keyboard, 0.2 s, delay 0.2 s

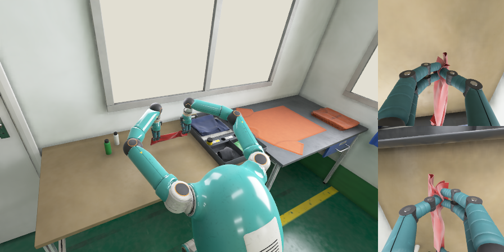R 33 812 1155, -7 99 10, 50 12 -86, 0, tips 0 -6 142, 12 7 144, -12 7 144. L -160 816 1061, -6 99 11, -46 -12 88, 0, tips 0 6 143, 12 -8 144, -12 -8 145. Base. Camera 1727, 5 55 83, 100 -8 0

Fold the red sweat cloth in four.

R> a6 r6 w3 i1 j1 L> a5 r6 s2 i1 q1
